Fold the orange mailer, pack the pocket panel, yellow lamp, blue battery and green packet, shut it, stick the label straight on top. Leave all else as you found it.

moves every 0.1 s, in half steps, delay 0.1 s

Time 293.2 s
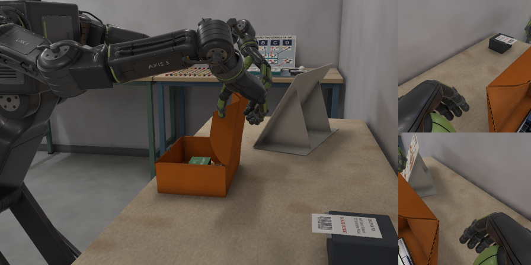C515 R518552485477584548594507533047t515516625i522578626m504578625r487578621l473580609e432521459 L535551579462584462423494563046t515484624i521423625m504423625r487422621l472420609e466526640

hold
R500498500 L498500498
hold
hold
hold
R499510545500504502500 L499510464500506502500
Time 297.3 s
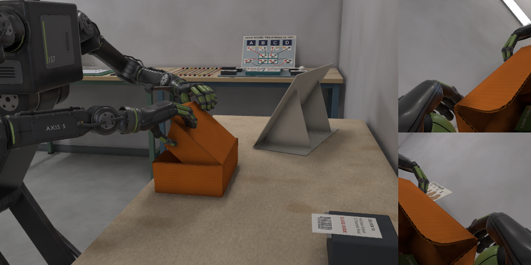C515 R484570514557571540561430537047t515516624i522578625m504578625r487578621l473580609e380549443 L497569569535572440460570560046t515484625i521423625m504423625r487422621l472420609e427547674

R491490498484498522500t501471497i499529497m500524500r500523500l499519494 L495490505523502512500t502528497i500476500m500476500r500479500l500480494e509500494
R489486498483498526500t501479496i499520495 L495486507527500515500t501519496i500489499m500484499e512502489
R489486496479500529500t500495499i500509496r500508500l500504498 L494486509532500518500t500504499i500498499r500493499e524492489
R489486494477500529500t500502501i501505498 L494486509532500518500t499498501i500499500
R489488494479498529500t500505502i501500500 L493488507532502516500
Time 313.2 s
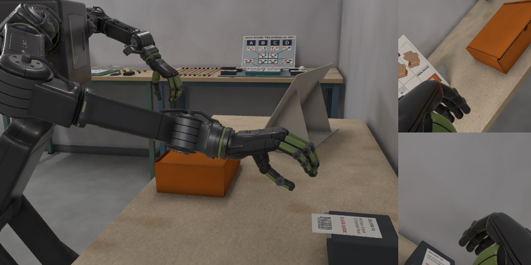C515 R542573433567573484571431484035t515522624i521572625m504572625r487573621l473575609e424525424 L466566623500600500416500554036t515479625i521427625m504427625r487427622l472425609e391497685

R482560499495498472500
R490570500497498478500
R504570500497500484500
R520546497498500492500
R534514493
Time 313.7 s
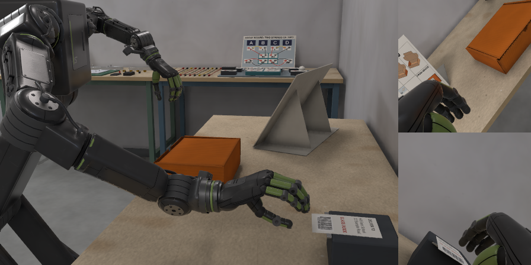C515 R541591433580558483556418488035t515522624i521572625m504572625r487573621l473575609e425541431 L466566623500600500416500554036t515479625i521427625m504427625r487427622l472425609e391497685

R542496489
R540496491
R524496495
hold
hold
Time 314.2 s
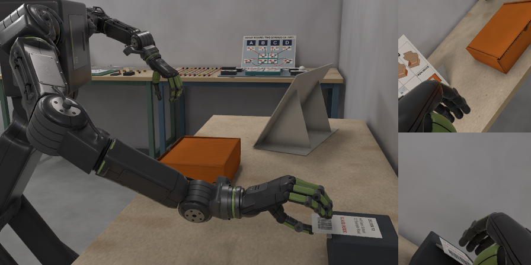C515 R550592430580558483556418488035t515522624i521572625m504572625r487573621l473575609e433545437 L466566623500600500416500554036t515479625i521427625m504427625r487427622l472425609e391497685

hold
hold
hold
Rt500504500i500495500m500495500r500495500l500495500
hold
Rt500504500i500495500m500495500r500495500l500495500
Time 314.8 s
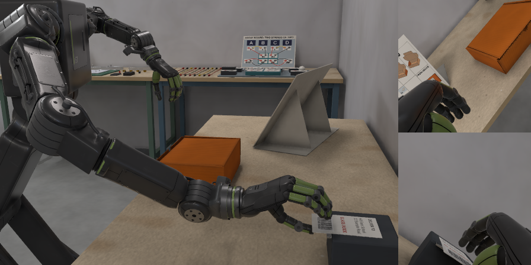C515 R550591430580558483556418488031t515523624i521570625m504569625r487570621l472572609e433545437 L466566623500600500416500554036t515479625i521427625m504427625r487427622l472425609e391497685

Rt500504500i500495500m500495500r500495500l500495500
Ri500495500m500495500r500495500l500495500
Rt500503500i500495500m500495500r500495500l500495500
Rt500504500i500495500m500495500r500495500l500495500
Ri500495500m500495500r500495500l500495500
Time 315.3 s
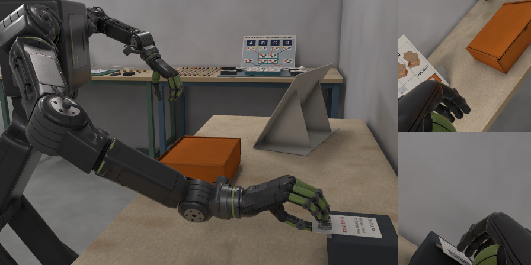C515 R550591430580558483556418488018t515529624i521562625m504562625r487563621l472565609e433545437 L466566623500600500416500554036t515479625i521427625m504427625r487427622l472425609e391497685

Rt500504500i500495500m500495500r500495500l500495500
Rt500504500i500494500m500495500r500495500l500495500
Rt500504500i500494500m500495500r500495500l500495500
Rt499504500i500494500m500495500r500495500l500495500
Rt499504500m500496500r500495500l500496500
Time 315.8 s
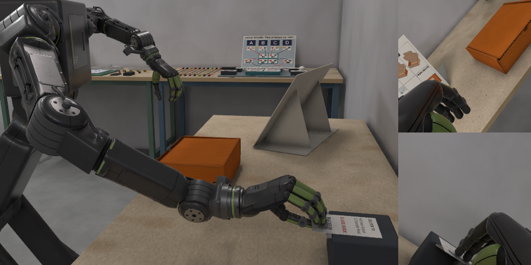C515 R550591430580557483556418488004t516534624i521554626m504554626r487555622l472557609e433545437 L466566623500600500416500554036t515479625i521427625m504427625r487427622l472425609e391497685

Rt500501500m500499499r500495500l500495500
Rt502514495i499492496m500496497r500495500l500494500
Rt503528488i498485493m501492496r500496500
Rt505535481i498480489m501490494r501494497
Rt504532483i499481490m501490495r502492496
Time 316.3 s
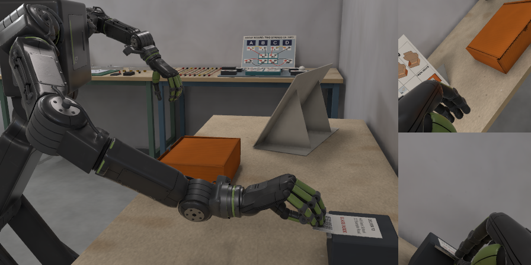C515 R550591430580557482556418488000t515539623i519551625m504552625r487550623l472549609e433545437 L466566623500600500416500554036t515479625i521427625m504427625r487427622l472425609e391497685

Ri500480490m501489494
hold
hold
hold
R496498502t502527487i498483492m498491495r501493497
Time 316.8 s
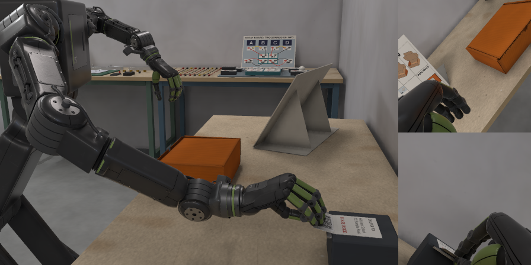C515 R550590430581556482555417488000t516540623i521550625m507551625r487549622l472548609e433544437 L466566623500600500416500554036t515479625i521427625m504427625r487427622l472425609e391497685

R496488504t502524489i498485493m498491496r501494497
R494474504t502522490i498486494m498493497
R490460504t502521491i498487494m499495497
R494442500t501519492i496488495m499496498e489466476
R502426498r500499500
